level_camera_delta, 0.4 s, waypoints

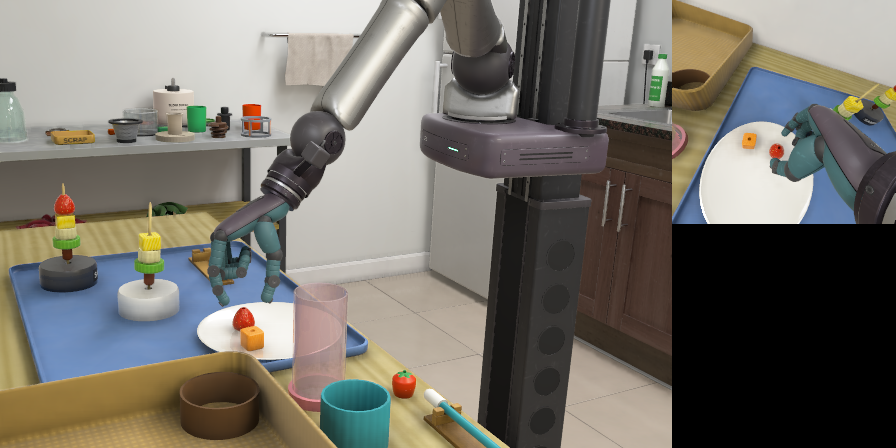R -109 363 956, 9 94 -33, -97 0 -25, 25, tips 15 19 124, 15 75 125, 6 44 74, -9 40 66, -21 39 60. Camera 420, 1 27 96, 100 -3 0

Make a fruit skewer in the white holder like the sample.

R498531499500500500501t500499500i500500500m500500500r500500500l500500500
